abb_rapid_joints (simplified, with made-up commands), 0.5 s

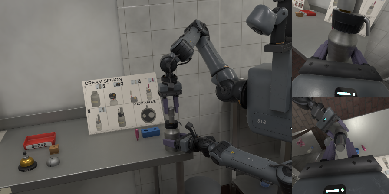R joints 20 138 2 133 -70 49 -102, 282 -392 1047, 0 1 -100, 84 -55 0, 36. L joints 66 -10 -98 92 0 -15 -113, 272 -407 900, -1 -99 -14, -100 1 0, 70. Torso joints 254. Base. Camera 1165 421 1504, -64 -70 -31, -72 69 -8
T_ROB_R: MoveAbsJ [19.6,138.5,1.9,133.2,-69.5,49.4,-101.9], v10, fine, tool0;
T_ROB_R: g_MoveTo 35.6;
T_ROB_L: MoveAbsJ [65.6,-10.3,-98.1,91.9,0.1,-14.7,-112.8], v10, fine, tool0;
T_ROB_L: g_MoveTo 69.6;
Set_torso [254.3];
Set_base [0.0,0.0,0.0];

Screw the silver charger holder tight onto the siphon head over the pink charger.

T_ROB_R: MoveAbsJ [20.2,139.1,1.0,133.5,-68.3,49.5,-117.7], v10, fine, tool0;
T_ROB_R: g_MoveTo 0.0;
T_ROB_L: MoveAbsJ [65.8,-10.4,-97.9,91.9,-0.4,-14.9,-112.5], v10, fine, tool0;
T_ROB_L: g_MoveTo 59.9;
